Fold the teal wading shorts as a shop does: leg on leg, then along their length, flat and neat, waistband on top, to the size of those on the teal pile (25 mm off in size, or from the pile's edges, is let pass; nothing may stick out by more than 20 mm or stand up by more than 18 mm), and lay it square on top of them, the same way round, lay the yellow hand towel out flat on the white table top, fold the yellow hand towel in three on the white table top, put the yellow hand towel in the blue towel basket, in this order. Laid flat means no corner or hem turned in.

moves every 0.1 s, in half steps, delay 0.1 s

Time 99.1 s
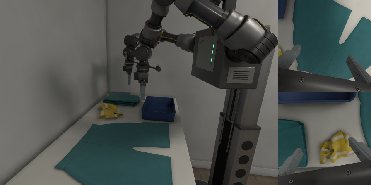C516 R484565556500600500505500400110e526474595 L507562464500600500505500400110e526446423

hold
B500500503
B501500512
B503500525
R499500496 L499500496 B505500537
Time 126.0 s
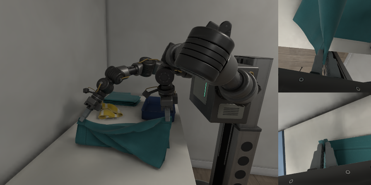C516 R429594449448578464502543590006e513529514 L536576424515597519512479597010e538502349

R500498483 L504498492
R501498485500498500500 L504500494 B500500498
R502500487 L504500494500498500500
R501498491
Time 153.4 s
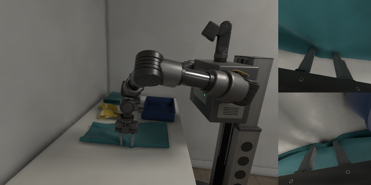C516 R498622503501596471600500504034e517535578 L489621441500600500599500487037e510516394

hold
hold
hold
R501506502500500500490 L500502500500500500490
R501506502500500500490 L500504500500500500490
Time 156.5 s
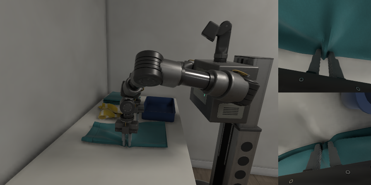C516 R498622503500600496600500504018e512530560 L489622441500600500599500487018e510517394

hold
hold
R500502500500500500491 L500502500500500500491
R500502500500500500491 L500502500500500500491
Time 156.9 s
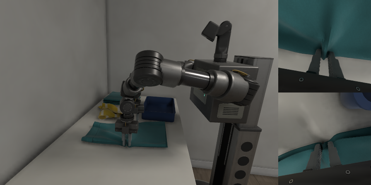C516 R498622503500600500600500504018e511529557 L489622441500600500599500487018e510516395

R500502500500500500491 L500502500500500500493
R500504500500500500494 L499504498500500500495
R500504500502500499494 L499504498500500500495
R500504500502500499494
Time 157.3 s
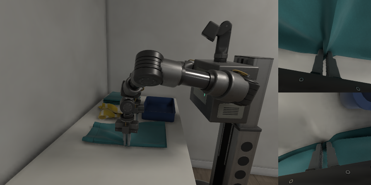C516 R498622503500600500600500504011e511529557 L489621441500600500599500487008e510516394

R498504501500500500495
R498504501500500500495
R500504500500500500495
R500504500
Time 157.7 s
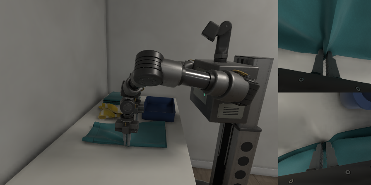C516 R498622503500600500600500504009e511529557 L489621441500600501599500487008e510516394

hold
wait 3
R500498500 L499498498
R500492500e501486497 L499492498
R500482500e502470495 L497482499
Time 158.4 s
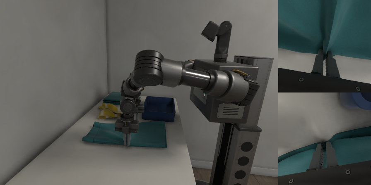C516 R498621503500600500600500504009e511529557 L489621441500600500599500487007e510516394

R500472500500502500500e504456494 L498472501
R500462500500504500500e506456498 L500462500
R501458502500504500500e507462502 L502458499
R500456500 L499456498
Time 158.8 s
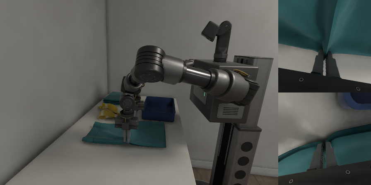C516 R498616503500600500600500503008e512522557 L489616441500600500599500487007e511513394

R500454500500502500500 L500456500
R500454500500504500500 L500456500
R500454500 L500456500
R498456501500502500500e510460499 L500456500
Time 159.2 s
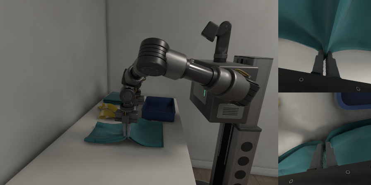C516 R498606503500600500600500500008e514515557 L489607440500600500599500487007e513507392

R498456501500502500500e515446495 L498456501
R498456501500504500500e515450495 L498456501
R498456501 L497456499
R496456501 L496456501
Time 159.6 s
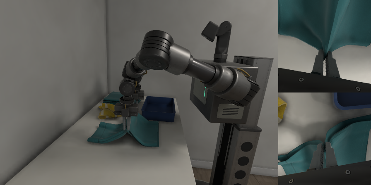C516 R497598503500600500600500498008e516506557 L489598441500600500599500487007e516501392

R496456501499502498500 L496456501
R496454501 L494454502
R496456501502504499500 L496456499
R496460499e514462493 L496460499
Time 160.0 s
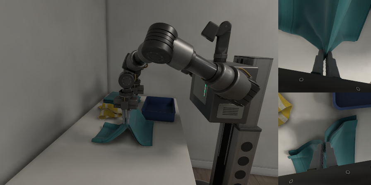C516 R496589504500600500600500497008e518501558 L488589441500600500599500487007e518496392

R496464499e518456490 L498466501
R498472501e517464494 L496472501
R498480501500502500500e510480499 L498480501
L498488501
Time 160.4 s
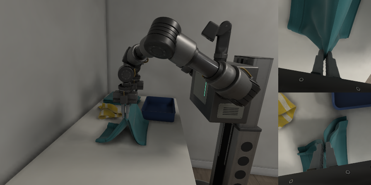C516 R496583504500600501600500496008e521494556 L487583441500600500599500487007e520492392

hold
hold
hold
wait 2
R501492502 L502492499
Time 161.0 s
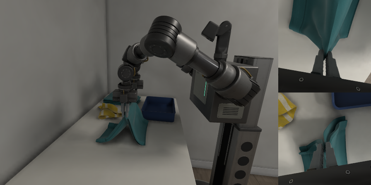C516 R495582504500600500600500495008e522493556 L487582441500600500599500487007e520491392

R500484500500502500500 L500484500
R500472500 L500472500
R502462499500502500500 L500464500
R501454502 L500454500
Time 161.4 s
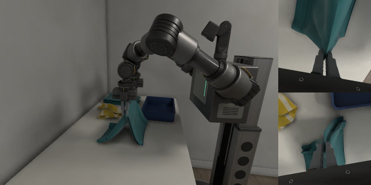C516 R495579504500600500600500494008e523491556 L487578441500600500599500487007e521489392

R501450502 L500450500
R498448501e525458493 L498448501
R498446501e532450489 L498446501
R496444499e531452487 L497446499
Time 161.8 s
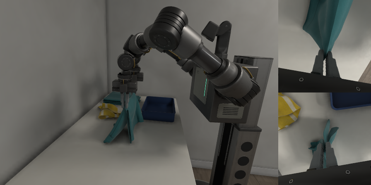C516 R495569504500600500600500494008e526486556 L486569441500600500599500487007e524484393

R496446499e526464491 L496446499
R496448501500504500500 L490448501498502501500
R498450501500506500500 L484450502499506503500
R502456499501512502500 L478456504500512506500
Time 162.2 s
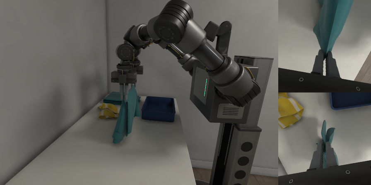C516 R494560504500600500600500493008e531478554 L485560441500600500599500487007e528479395

R507464495501516504500e523472494 L472462504501516510500
R511472494502520506500e527468493 L469472502500520513500
R511476494502520506500e523474494 L467476503500520513500
R511480494501520504500e515484495 L468480505502520512500
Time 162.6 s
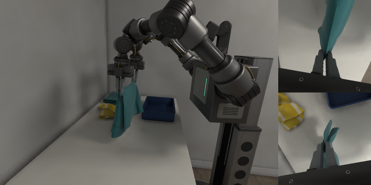C516 R495552503497600501598503482008e536472552 L479552442493600501597507475007e530475398

R510482492501520504500 L467482508502520512500
R510484492501520504500 L468484507502520512500
R511484490502520506500 L468484507503520514500
R511484490502520506500 L470484506505520513500
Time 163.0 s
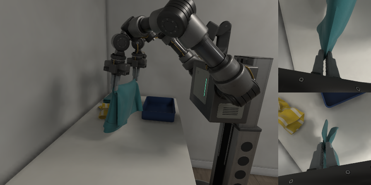C516 R497549502494600503595506469007e538470551 L473549443486599504592514462007e531474399

R511486490501522504500e514484485 L469484509505520513500
R511488488501520504500e521478480 L470486511504520511500
R511488488503520503500e518480479 L470488511504520511500
R509488488504520505500e512488479 L472490512506520511500
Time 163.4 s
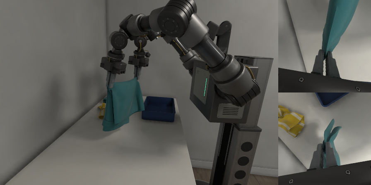C516 R499546499492600505589510456007e541467548 L467546445479597509584523451007e531474398

R508488487502520506500e508492480 L472490510507520513500
R507492485503520503500 L470490513507520513500
R507492485503520503500 L470490513507522513500
R507492485503522503500e513488470 L471490514508520510500
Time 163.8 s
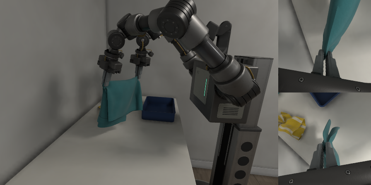C516 R501544497490599508582513444007e543465544 L461544447473595516574531441007e531475397

R505490485504520505500e520482467 L473492514508520510500
R505490485504520505500e518486466 L474492516508520510500
R507492483504520505500e510494467 L475490513508520512500
R504492482503522503500 L474492516510520509500
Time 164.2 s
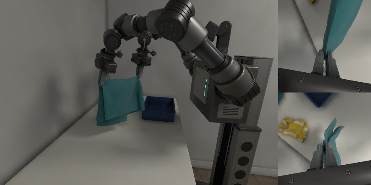C516 R502543494488599512573517434007e545462538 L455543450470592525563539433007e529477395

R502494482503520503500 L474492518510520509500
R502494482505520502500 L474494518510520509500
R502494482505520502500e514494457 L476494517510520509500
R503494480506520504500e521490452 L476494517512520509500
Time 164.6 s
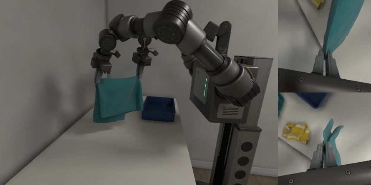C516 R502542490488598517562521425007e546462532 L450542453468588535551547428007e528479394

R503496480506520504500e518494455 L479494518512520509500
R502496480505518502500 L481496517512518509500
R499498485503516501500 L482498515509516507500
R499498490503512501500 L485500512506512506500
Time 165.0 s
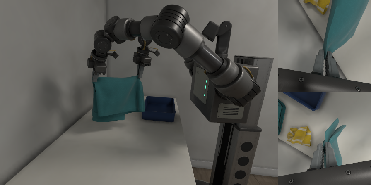C516 R502541486489597522552525418007e549462522 L446541457469584545539554426006e525483392

R500500494503510501500 L491498510505508502500
hold
L501496502503502501500
hold
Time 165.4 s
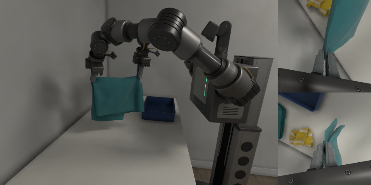C516 R502541485489597524547526415007e549463519 L444541458470582549535557425006e524485392

hold
hold
hold
R502498499
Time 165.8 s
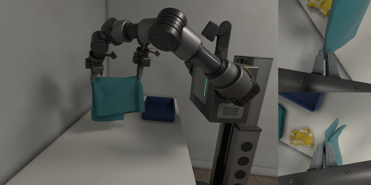C516 R502541485489597524547526415007e549463519 L444541458470582549534557426006e524485392

hold
L503498501
R503498501
hold
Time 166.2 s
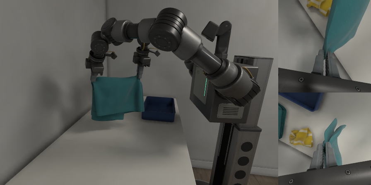C516 R502541485489597524547526416007e549463518 L445541458470582549534557426006e524485392

L500498500
hold
hold
hold
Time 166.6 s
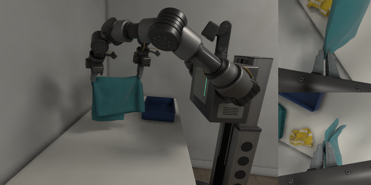C516 R502541485489597524547526416007e549462519 L445541458470582549534557426006e524485392

hold
hold
hold
hold
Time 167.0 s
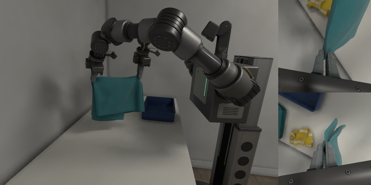C516 R502541485489597524547526416007e549462519 L444541458470582549534557426006e524485392

hold
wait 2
B500500498
B500500492
B500500484
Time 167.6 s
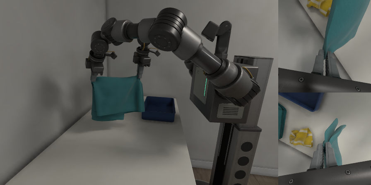C516 R502541485489597524547526415007e549462519 L444541458470582549534557426006e524485392

B500500475
R499498504 L499498504 B500500466
B500500458
L501500504 B500500451
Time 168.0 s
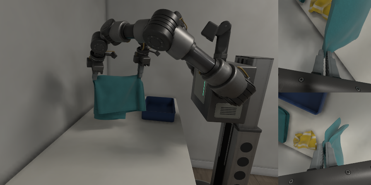C516 R503541493491597524541526413007e553462523 L444541470473582551529557423006e518485399

L501500504 B500500445
R503500501 B500500439
R503500503 B500500433
L503498501 B500500427
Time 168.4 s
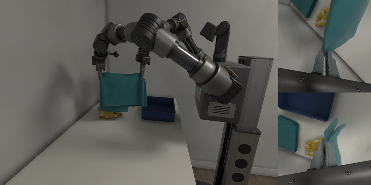C516 R508541511495597525526526407007e561462534 L445541499482582555516557420006e507485416

B500500424
B500500421
B500500419
R502498499 L502498499 B500500416
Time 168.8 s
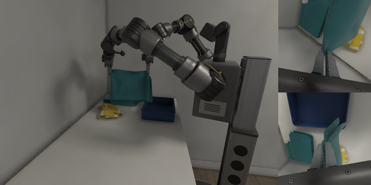C516 R519541536501597526505526404006e576462546 L455541538495582557498557418006e497485443

B500500415
L503498501 B500500415
B500500417
B500500419
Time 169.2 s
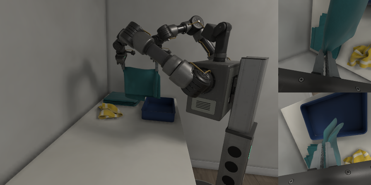C516 R535541557506597525484526405006e595462555 L473541572507582557480557420006e493485475

B500500422
B500500426
B500500430
L499498498 B500500436
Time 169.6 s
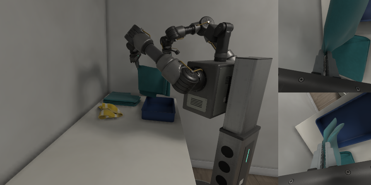C516 R556541575512597523462526411006e614462559 L500541604520582554462557427006e497485504

B500500443
R499498496 B500500449
B500500456
L497498499 B500500465
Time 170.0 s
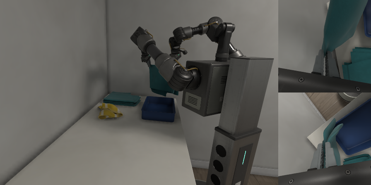C516 R578541586516597520445526421006e629462558 L529541626531582549448557436006e504485525

L497498497 B500500472
B500500481
R497498499 B500500489
R497498497 L497498497 B502500499
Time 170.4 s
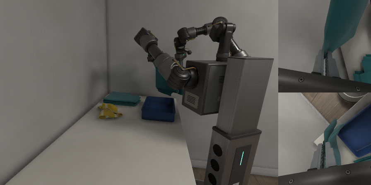C516 R587541589518597518438526425006e636462557 L541541633535582546443557441006e509485535

B507500511
B515500525
L494502502 B524501538
R495502504 B532501550
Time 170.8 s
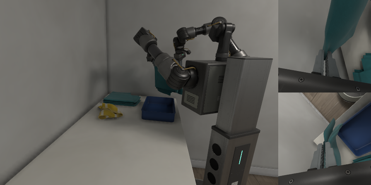C516 R584540590517597519440526424006e633462560 L537540633534582547444557440006e506485535

R492502503 L491504503 B538502559
B544503568
L497498497 B547503573
B549503575
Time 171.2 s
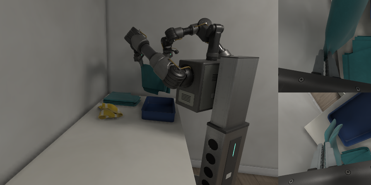C516 R558541597514597522454526415006e611463575 L504541631525582552456557431006e490485529

L499498498500498500500 B549503576
B549504576
R499498498 L499498498 B547503572
B542503563
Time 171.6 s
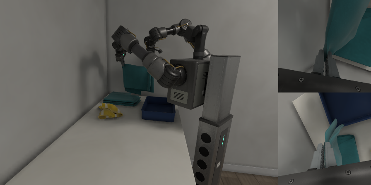C516 R527541599510597524471526408006e580463589 L468541622514582556470557424006e473485517

B536502555
B528502543
R508496499 L511494500 B521501531
B512501518
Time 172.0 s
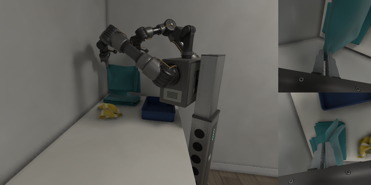C516 R498541595506597525489526404006e554463595 L435541607504582557485557419006e461485506

R507498502
L505496502500502500500
hold
hold
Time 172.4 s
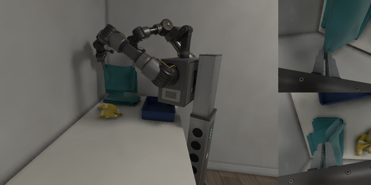C516 R492541594504597526493526404006e550463596 L429541603501582558489557419006e459485504

hold
B500500500
hold
hold
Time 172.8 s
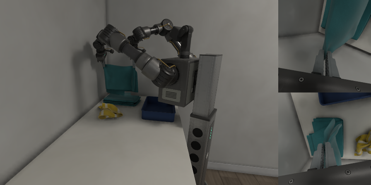C516 R492541593504597526493526404006e550463596 L429541603502582557488557419006e459485504

hold
hold
hold
hold
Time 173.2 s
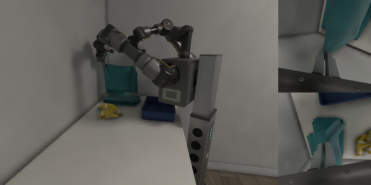C516 R492541593504597526493526404006e550463596 L429541603502582557488557419006e459485504

hold
hold
hold
hold
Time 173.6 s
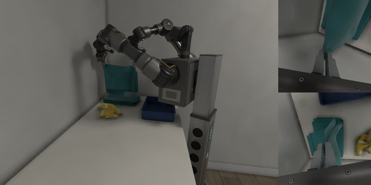C516 R492541593504597526493526404006e550463596 L429541603502582557488557419006e459485504

hold
hold
hold
hold
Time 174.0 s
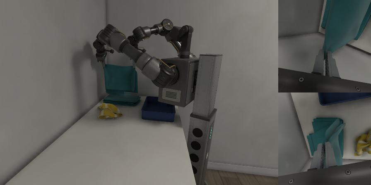C516 R492541593504597526493526404006e550463596 L429541603502582557488557419006e459485504

hold
hold
hold
hold
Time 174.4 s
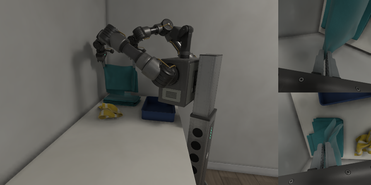C516 R492541593504597526493526404006e550463596 L429541603502582557488557419006e459485504

hold
hold
hold
hold
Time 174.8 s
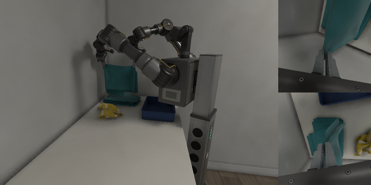C516 R492541593504597526493526404006e550463596 L429541603502582557488557419006e459485504

hold
hold
hold
hold
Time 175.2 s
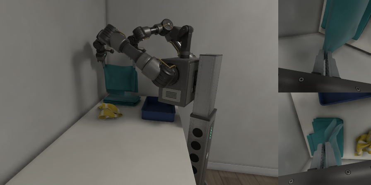C516 R492541593504597526493526404006e550463596 L429541603502582557488557419006e459485504

hold
R501500508 L503498508502500499500
R502500518 L504500518504498501500
R503500533 L504500530508498499500
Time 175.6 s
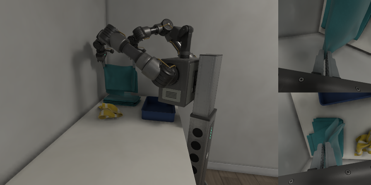C516 R492541594504597526493526404006e550463596 L429541603502582558488558419006e459485504

R505500545500498500500 L504502541511498500500
R505500556 L505502551515498499500
R505502562 L506502559515498499500
R506502564 L506502564516498498500
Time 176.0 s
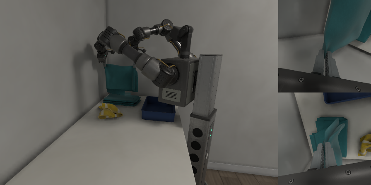C516 R493541602504597525494526404006e551463602 L430541611502578563489563423006e459488508

R507504563 L507504563516498498500
R508504565 L507504563516498498500
R507506563500498500500e513502530 L507504561516498498500
R507506563e513502530 L505506562516498498500
